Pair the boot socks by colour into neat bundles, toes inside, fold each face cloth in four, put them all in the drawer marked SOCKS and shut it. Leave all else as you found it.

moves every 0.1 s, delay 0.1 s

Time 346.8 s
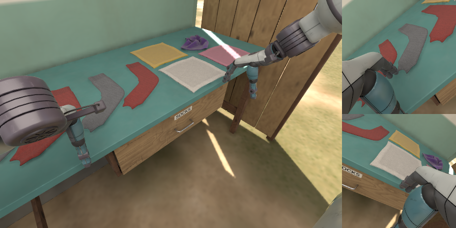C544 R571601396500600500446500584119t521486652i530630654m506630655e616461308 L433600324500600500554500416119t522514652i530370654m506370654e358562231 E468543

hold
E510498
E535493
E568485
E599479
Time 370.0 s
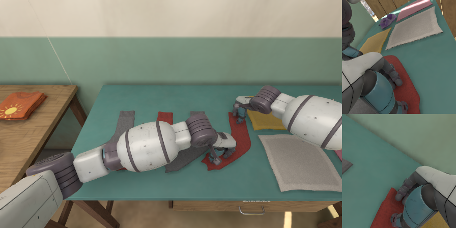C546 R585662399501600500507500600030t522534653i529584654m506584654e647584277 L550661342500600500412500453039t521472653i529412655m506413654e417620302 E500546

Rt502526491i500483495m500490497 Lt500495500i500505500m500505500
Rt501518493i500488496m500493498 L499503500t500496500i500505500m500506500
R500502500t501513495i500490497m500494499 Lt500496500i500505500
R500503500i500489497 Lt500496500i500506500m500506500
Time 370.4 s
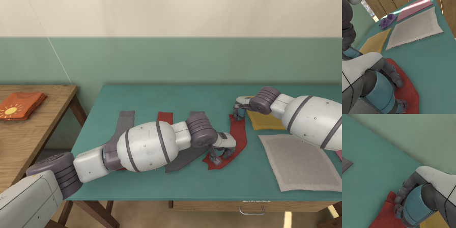C546 R585663398501600499507500600000t523553648i529572651m506573651e646584277 L550661342500600500412500453029t521467653i530417655m506419655e417620302 E500546

Rt501513495i500488497m500496500 L500504500t500495500i500506500m500506500
Rt501515495i500487496m500496500 Lt500495500i500506500m500506500
Rt501516494i500486495m500496499 Lt500495500i500507500m500506500
R500505500t501517493i499485495m501496499 Lt500495500i500507500m500506500
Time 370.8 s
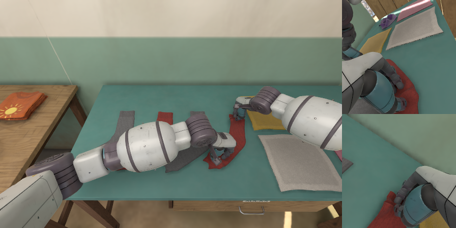C546 R585662398501600500507500600000t523553648i530572652m506569651e646584277 L550661342500600501412500453019t521463653i530422655m506424655e417620302 E500546

Rt501517493i499484495m501496499 Lt500495500i500508499m500506499
Lt500495500i500509499m500506499
R501504501t502519492i500484494m500497499 Lt500495500i500508499m500506500
Ri500483494m500497499 Lt500494500i500507499m500505500
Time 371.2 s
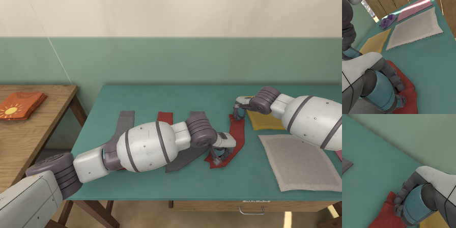C546 R585662399501600500507500600000t523553649i529571653m507566651e647584277 L550661342500600501412501453005t521457654i530430655m506432654e417620302 E500546

R501505500t502520492 Lt500494500i500502499m500505500
Lt500494499m500505499
R501504500i500482493m500497499 Lt500493500m500504500
Rt502521491
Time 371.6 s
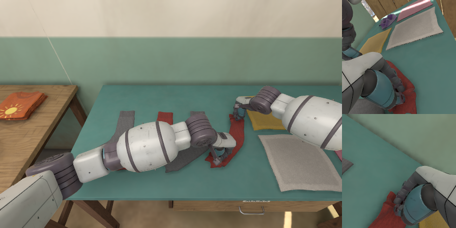C546 R585662399501600500507500600000t523554650i529571654m507565651e647584277 L550661342500600500412500453000t521452654i530432655m506437655e417620302 E500546

Lt502487496i500509498m501505498
Rm500497500 Lt503475490i499517494m501510495
Lt504465484i499524490m501513493
Rt503520491i498481492m500497499
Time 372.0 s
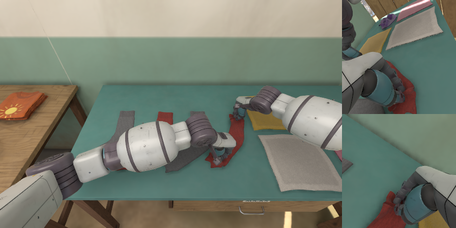C546 R586662398501600500507500600000t522555650i531571654m506564651e647584277 L550661342500600500412500453000t521451654i529434655m506438655e417620302 E500546

Rt503520491
L500503501
hold
L500504501
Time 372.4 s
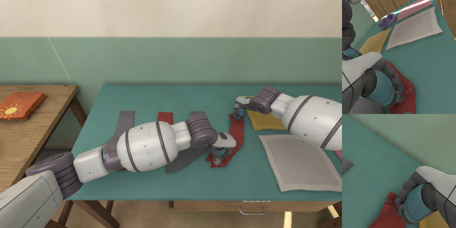C546 R585662398501600500506500600000t520556649i528571654m506563651e647584277 L550661342500600500412500453000t521450654i529434655m504439655e417620302 E500546

R501504500500500500500
hold
hold
hold
hold
R501505500
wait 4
L500505500
hold
hold
R501498500 L500498501
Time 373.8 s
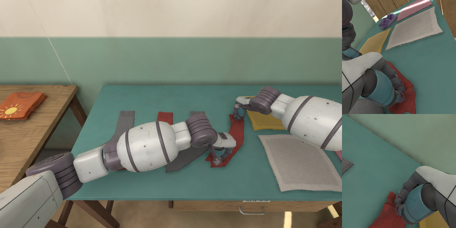C546 R585662398500600500506500600000t520556649i528571654m506563651e647584277 L550661342500600500412500453000t520450654i529434655m504439655e417620302 E500546

R501489499 L501491502
R501477499 L501480502
R500468498m500497499 L501471501
R498465497 L499468500
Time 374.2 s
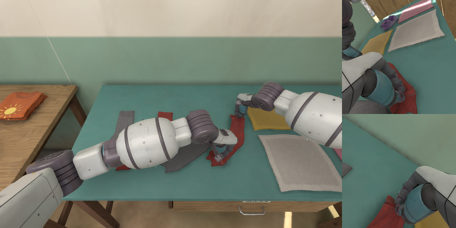C547 R585653397500600500506500600000t520556649i528571654m506563651e648581276 L550653342500600500412500453000t520450654i530434655m504439655e417618304 E500546

R495467496e505485501 L497468500
R489466497i501480492 L492466502
R484465497 L486466502
R478469497 L480469501e484482507
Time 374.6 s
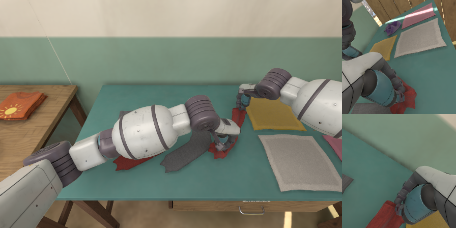C546 R582641396500600500506500600000t520556649i529571654m506563651e650577276 L548641343500600501412500453000t520450654i530434655m504439655e416614307 E500546

R475474497 L477474500
R474485497 L476484500
R474495497 L476494501
R475500498 L476499501
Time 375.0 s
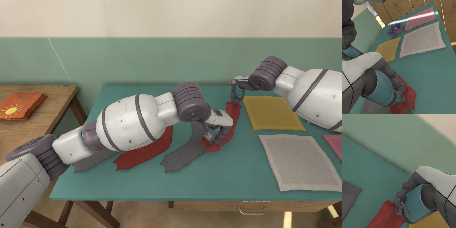C546 R571631395501600500507500600000t520557649i530570654m506563652e647576282 L537631343500600500412500453000t520450654i530434655m504439655e406608308 E500546

R474500498 L476500501
R472501497e489503513 L474501500
R471501497 L473500499
R470500498 L471500499
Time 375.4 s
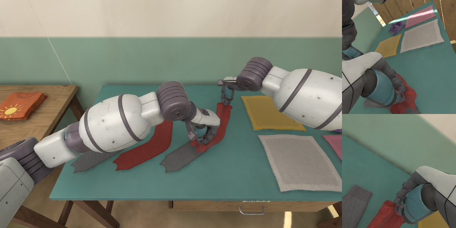C546 R559631394501600500507500600000t520557649i530570654m506563652e642578287 L526631343500600500412500453000t520450654i530434655m504439655e396606303 E500546

R469501498 L470502500
R468501498t505519492 L470502500
R467501498 L469501500
R466501497m500496498e482505517 L467501499
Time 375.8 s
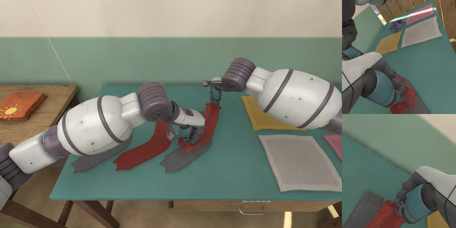C546 R547632393501600500507500600000t520557649i530571654m506563652e637581292 L515632343500600500412500453000t520450654i530434655m504439655e388605299 E500546

R465501497t505519491i499480492e481504517 L465501499
R464501498e478505518 L464501499
R463502498 L463501499
R462503498t505520491i501479492 L462503498
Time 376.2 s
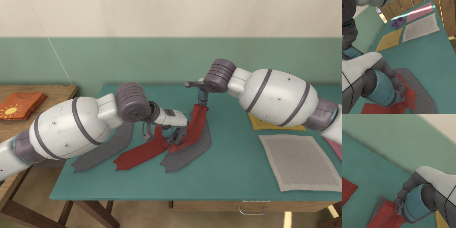C546 R530632392501600500507500600000t519557649i528570654m505563652e625584301 L498632342500600500412500453000t520450654i530434655m504439655e372601288 E500546

R460503498m501495498 L460503499e468484477
R459503498 L459503498
R459503498m501495498e471505518 L459503498
R462502499e472503516 L463502498
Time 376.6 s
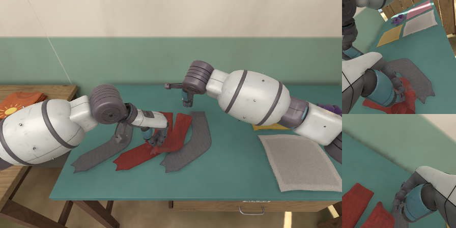C546 R513633391501600500506500600000t521560649i532567654m506564652e613587308 L481633341500600500412500453000t520450654i530434655m504439655e358594277 E500546

R469501499t504518492m501494497e476503513 L468502499
R483502499 L482502499
R495502500 L495502500499500501500
Ri497482492
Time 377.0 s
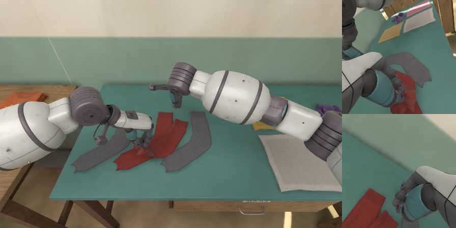C546 R504633391501600500507500600000t521560649i532567654m506564652e607588312 L472634341500600500412500453000t520450654i530434655m504439655e353590272 E500546

Rt504517491i498483492
Rt503511495i499487495m500497499
Rt502503498i500492497m499499500
Rt500496500i498497499m499502501
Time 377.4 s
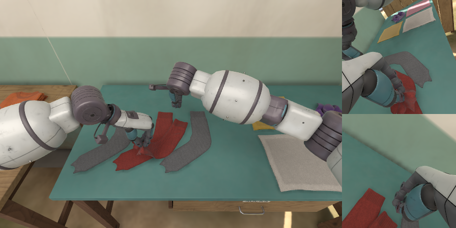C546 R504633391501600500506500600000t521560649i533567654m506564653e606588312 L472634341499600500412499453000t520450654i530434655m504439655e352590272 E500546

Rt499490502i499502501m499504502
hold
Rt500493502
R500501500t500496501i500501500m500502500
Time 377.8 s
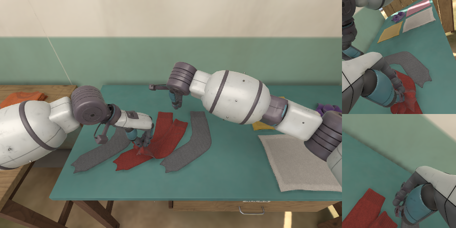C546 R504633391501600500506500600000t520550651i531569655m505568655e606588312 L472634341499600500412499453000t520450654i530434655m504439655e352590272 E500546

R501502499500502500500t501491502i500507501m500508501
R501505498500503500500t501482502i499516500m500515500
R502508497500505500500t501479501i499518500m501515500
R503510496500506500500m501514499
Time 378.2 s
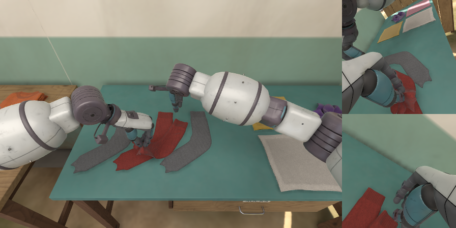C546 R505635390501600500511500599027t521535653i531583655m505581655e606590311 L472634341499600500412499453000t520450654i530434655m504439655e352590272 E500546

R503512496500506500500m500508500
R502513496500506500500t500498500m500504500
R502513497500506500500i499500499
R502513498500506500500
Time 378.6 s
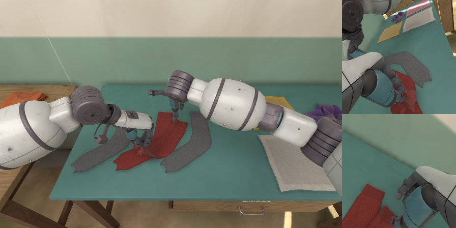C546 R506641388500600500520500598041t521527653i530588655m505588654e605593310 L472634341499600500412499453000t520450654i530434655m504439655e352590272 E500546

R502514498500506500500
R502515498500506500500e497506498
R502514498501506500500e497505499
R501514498501506500500
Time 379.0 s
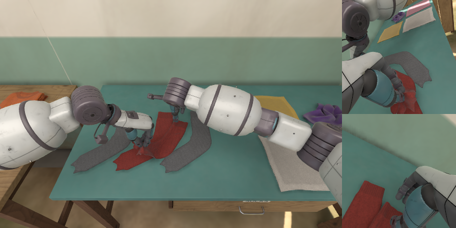C546 R507647388500600500528500596041t521527653i529588654m506588654e604596309 L472634341499600500412499453000t520450654i530434655m504439655e352590272 E500546

R501516498500505500500
R501517499500504500500
R501518499500504500500
R500518499500504500500t500500501
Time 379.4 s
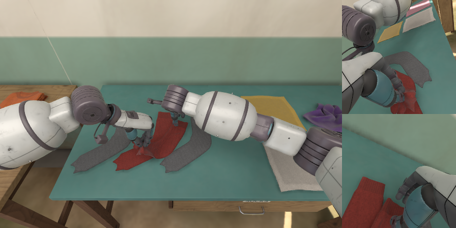C546 R507653387500600500534500594041t521527653i529588654m506588654e602599308 L472633341499600500412499453000t520450654i530434655m504439655e353590272 E500546

R500516499500503500500
R501513499500503499500
R501509500e498501500
R500506500500501500500
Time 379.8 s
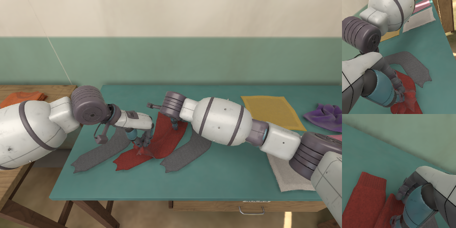C546 R507659386500600500539500592041t521527654i529588654m506588654e600603307 L472634341499600500412499453000t520450654i530434655m504439655e353590272 E500546

hold
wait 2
R500500500
R500502500
R500503500
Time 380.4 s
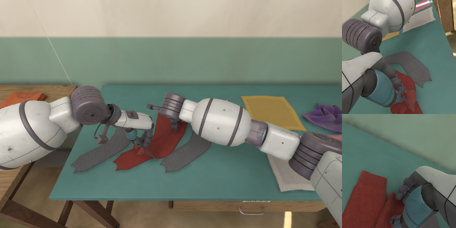C546 R507660387500600500539500592041t521527654i529588654m506588654e600603307 L472634341499600500412499453000t520450654i530434655m504439655e352590272 E500546

R500503500
R500503500
R500503500
R500503500
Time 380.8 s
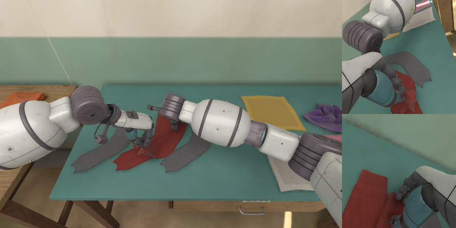C546 R507661387500600500539500592041t521527654i529588654m506588654e600604307 L472634341499600500412499453000t520450654i530434655m504439655e352590272 E500546

R500503500
hold
Rt501501499
Ri501500500
R500503500
Rt501500500
Ri500501501
Rm501501501
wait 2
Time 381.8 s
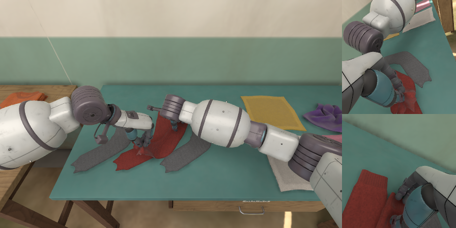C546 R507662387500600500539500592040t522528653i530588655m506588655e600604307 L472634341499600500412499453000t520450654i530434655m504439655e352590272 E500546

Rt500500501
Rt500502501i500496500m500497500
Rt500504500i500494500m499495500
Rt500506500i500494500m499495500
Rt500506500i500493500m500495500
R500503499t500505500i500493500m500495500
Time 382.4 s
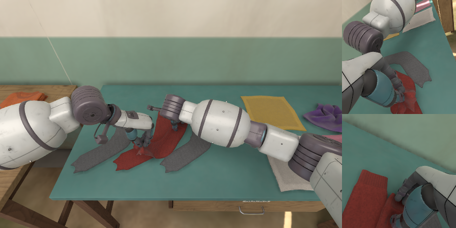C546 R507662387500600500539500592033t521531653i530583655m506584655e600604307 L472634341499600500412499453000t520450654i530434655m504439655e353590272 E500546

Rt500505500i500493500m500495500
Rt500505500i500493500m500495500
Rt500505500i500493500m500495500
Rt500505500i500493500m500495500
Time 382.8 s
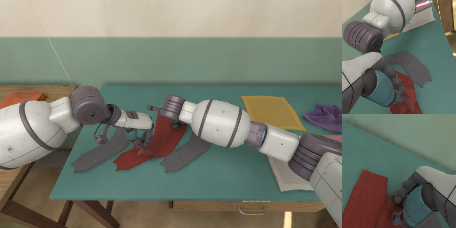C546 R507661387500600500539500592019t521537654i530575655m506577655e600604307 L472634341499600500412499453000t520450654i530434655m504439655e352590272 E500546

Rt500506500i500492499m500495500
Rt500506500i500492499m500495500
Rt500506500i500493499m500495500
Rt500507500i500494500m500495500
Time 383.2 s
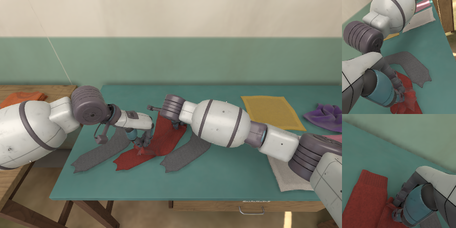C546 R507662387500600500539500592006t521543654i530566655m506571655e600604307 L472634341499600500412499453000t520450654i530434655m504439655e352590272 E500546

Rt500507499i500495499m500495500
Rt500503499m500494500
Ri500498499m500494500
Rm500494499
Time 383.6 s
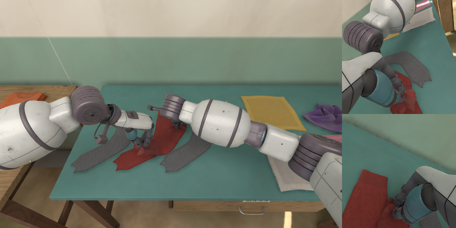C546 R507661387500600500539500592001t521544654i530565655m506565655e600604307 L472634341499600500412499453000t520450654i530434655m504439655e353590272 E500546

Rt501510497i499494498m500499498
Rt501517496i499490497m500498498
Rt502522493i499486495m501497497
hold
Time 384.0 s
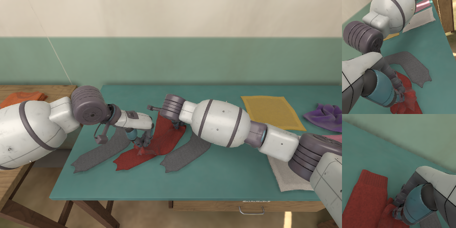C546 R507662387500600500539500592000t521545654i530564655m506563654e600604307 L472634341499600500412499453000t520450654i530434655m504439655e353590272 E500546

Rt502521493m501496498
hold
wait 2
R500498500
R500491500500499500500
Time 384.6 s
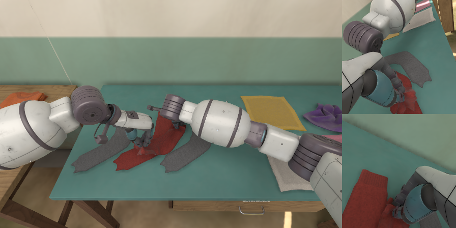C546 R507661387500600500539500592000t521546654i530564655m506564654e600604307 L472634341499600500412499453000t520450654i530434655m504439655e352590272 E500546

R499483501500498500500 L499501500
R498476501500498500500 L498502500
R497475501500498500500 L498503499
R497478501500497500500e502488506 L498504499
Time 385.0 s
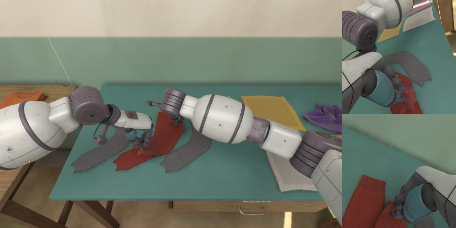C546 R506652387500600500537500593000t521546654i530565656m506563654e600601308 L472634341499600500412499453000t520450654i530434655m504439655e352590272 E500546

R496483502499496500500 L498504499
R495484503500495500500 L498505499
R493486503500493500500 L498506498
R492486504500492500500m500496498 L497506497
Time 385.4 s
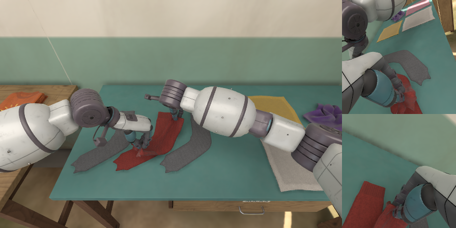C546 R504645388500600500529500596000t521546654i530565656m506563654e601597310 L471637340499600500412499453000t520450654i530434655m504439655e352590270 E500546

R491488505500492500500 L496506497
R490490506500492500500 L496508497
R490495506500492501500 L495510498
R490500506500493501500 L494511500
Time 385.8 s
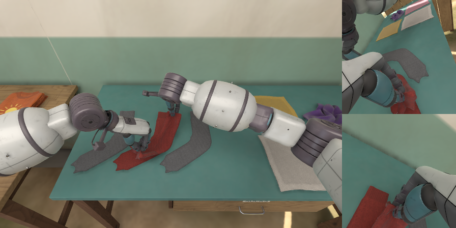C546 R501641390500600500519500598000t521546654i530565656m506563654e600595312 L469639339499600500412499453000t520450654i530434655m504439655e351591269 E500546

R490509507500494500500e495499503 L492515502
R490516507500495500500e494501503 L491518505
R490522508500495500500 L489521507
R490525508500496500500 L488522508
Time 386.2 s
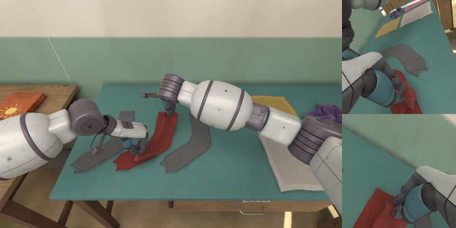C546 R496647393500600500510500600000t521546654i530565656m506563654e597595313 L465647341499600499412499453000t520450654i530434655m504439655e349592265 E500546

R490523508500497501500 L488521508
R491521507 L489520507
R491518506 L491517505
R492515505 L492513504
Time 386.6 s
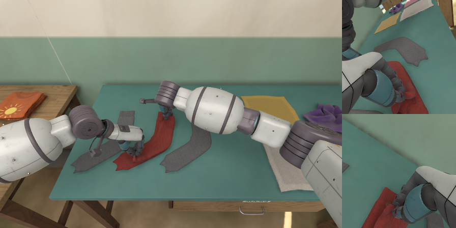C546 R492655396500600499507501600000t521546654i530565656m506563654e594598313 L461655344499600499411499453000t520450654i530434655m504439655e349593264 E500546

R495510504 L494509504
R496507502 L496506503
R498504501
hold
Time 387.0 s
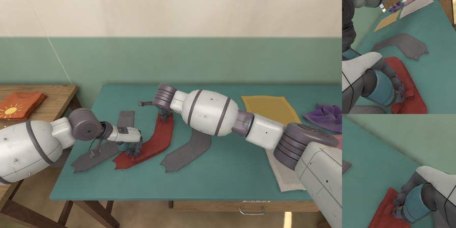C546 R490659397500600499507501600000t521546654i530565656m506563654e590601313 L459658345499600500411499454000t520450654i530434655m504439655e349593263 E500546

hold
L500501500
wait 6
Rt501516494i499490496m500499499 Lt504472488i499517493m502506496
Rt501501498i499504499m499511501 Lt502493495i500500498m501492499
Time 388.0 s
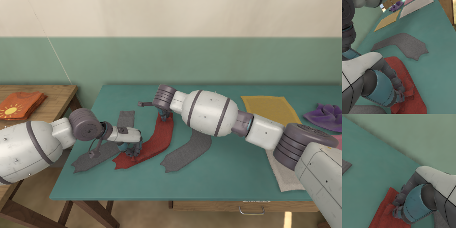C546 R490659397499600500507500600000t521546654i530565656m506563654e590601313 L459658345499600500411499453000t520450654i529434655m504439655e349593263 E500546

Rt500486499i499518500m500522501 Lt501515499i501483500m501480500
Rt500481500i499520500m500518500 Lt501522500i501481501m501476501
Rt500481500i500519499m500516500 Lt501525501i501478500m501481500
Rt500491500i500510499 Lt500513501i500489500m501489500
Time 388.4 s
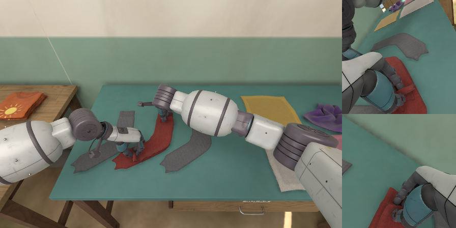C546 R490659397499600500507500600029t521533653i529582655m506582654e590601313 L459658345499600500411499453026t521465653i530418655m505418655e349593263 E500546

Rm500505501 Lt500504500i500496500m500496500
Ri500501500
Rt500501500 Lt500499500i500501500
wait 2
R500499500 L500499500
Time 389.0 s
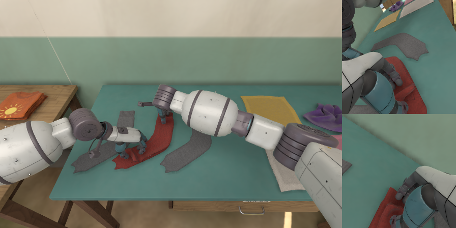C546 R490659397499600500507500600041t521528653i530588654m506589655e590601313 L459658345499600500412499453041t521473653i530412655m506412655e349593263 E500546

R501494500e502494503 L500494499
R501487501 L500489499
R502479501 L501482499
R503475501 L502478498
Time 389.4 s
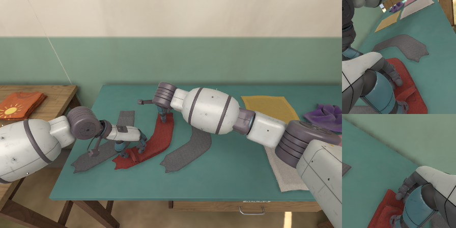C546 R490656398499600500507500600041t521528653i530588654m506589655e591599314 L459655345499600500412499453040t521473653i530412655m506412655e349592263 E500546

R506476502500499499500 L504478498500499500500
R508480502500498499500 L506482497500498500500
R513483503500498500500e513488500 L510484496500498500500
R518484503500498500500e517487499 L512484496500498500500
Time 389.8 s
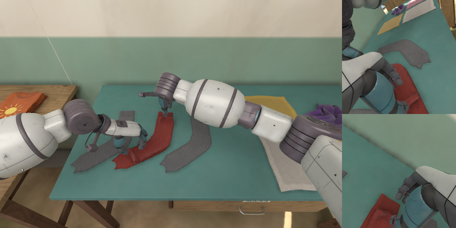C546 R493646398500600500505500600041t521528653i530588654m506589655e593595315 L461646344499600500412499452040t521473653i530412655m506412655e348590264 E500546

R524485503 L516485496500498500500
R527488502499498500500 L519488495500498500500
R531488504500498500500 L522488495500498499500e508504512
R534490504 L524490495500498499500e510505514
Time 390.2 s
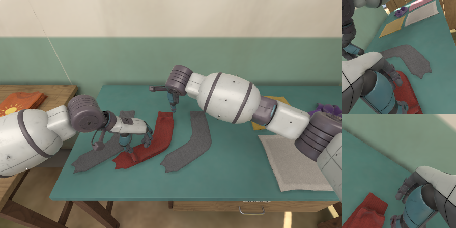C546 R505640400500600500502500600041t521528653i530588654m506589655e604590312 L469640341500600500414500449040t521473653i530412655m506412655e351592268 E500546

R533494504500499500500 L523493494500498500500
R530495503 L521496495500498500500
R523498502500499500500e517493492 L515498497
R516499502 L511499498
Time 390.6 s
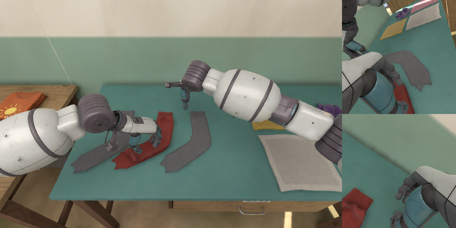C546 R518638401500600500501500600041t521528653i530588654m506589655e614587308 L478638339500600500415500447040t521473653i530412655m506412655e355595273 E500546

R507499501 L505499499
R502501500
hold
hold
R503502502t500501500i500499500m500498499 L505502498500499500500t500497500i500502500m500502500
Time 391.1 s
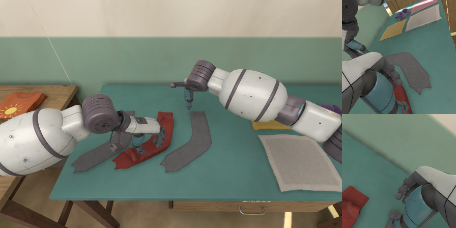C546 R520638402500600500501500600041t521528653i530588654m506589655e615587307 L479637339500600500415500447040t521473653i530412655m506412655e356595274 E500546

R507504503t500504500i500496500m500495499 L510504497t500498500
R512508505m500495500 L516508496500499500500t500495499i500504499m500502499
R515511507t500499500i500501500m500501500 L519510495500499500500t500499500i500502500m500502500
R515513507t500504500i500498500m500499500 L520513494500498500500t500499500i500501500m500501500
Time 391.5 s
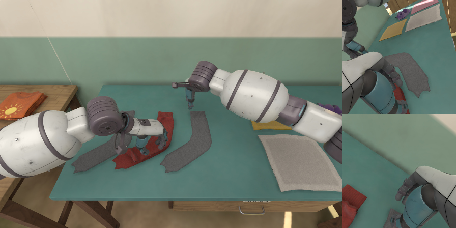C546 R523639403501600500501500600034t522531653i530585654m506585654e616587307 L483639338500600500416500445036t521470653i530414655m506414654e359598275 E500546

R514514506t499500500i500499500 L519513495t500494499i500504500m500502500
R512515506t500501500i500499500m500499500 L516514496500499500500t500499500i500501500m500501500
R511515505t500507498i500495499m500497499 L514515496500498500500t500497500i500502500m500501500
R510516505500500501500t500501500i501500500m500501500 L512516497t500493499i500504499m500503499
